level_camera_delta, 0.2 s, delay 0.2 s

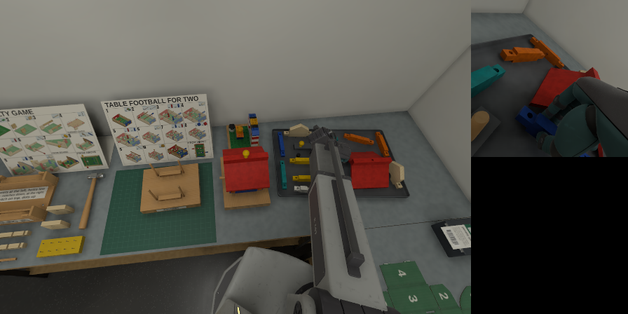R 465 867 519, 14 99 1, 99 -14 5, 13, tips 15 33 122, 23 61 122, 6 61 122, -8 30 74, -17 31 65. Base. Head 29 59. Camera 895, 0 86 52, 100 0 0

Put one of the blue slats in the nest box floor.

R500490500500500500487t502519492i498489497m500491496r500498494l501499495 B500500500 E499500
